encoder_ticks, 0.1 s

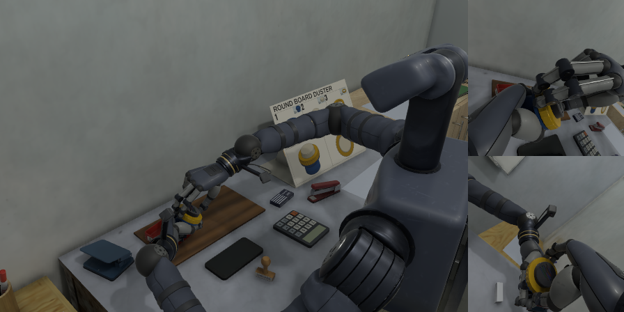R joints 75 40 -85 106 81 -22 -14, 539 30 968, 30 42 -86, 20 85 48, 60, tips 13 10 124, 23 86 125, 6 85 125, -10 43 56, -22 42 51. L joints 26 19 -21 91 87 -62 22, 530 7 921, -37 -88 -31, -92 38 4, 0, tips 16 -47 120, 23 -56 122, 4 -45 120, -10 -42 56, -22 -41 51. Torso joints 663. Camera -23 788 1678, 43 -75 -50, -86 -51 1
2904,2498,1084,3251,2970,1795,1885,60,13,10,124,23,86,125,6,85,125,-10,43,56,-22,42,51,2345,2259,1806,3085,3033,1341,2302,0,16,-47,120,23,-56,122,4,-45,120,-10,-42,56,-22,-41,51,663

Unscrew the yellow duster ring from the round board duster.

2887,2476,1132,3193,3207,1704,1532,45,16,54,112,21,62,123,5,63,119,-10,42,56,-21,41,51,2370,2265,1796,3062,3051,1301,2300,0,16,-64,112,21,-49,120,5,-42,119,-10,-43,55,-21,-41,51,663
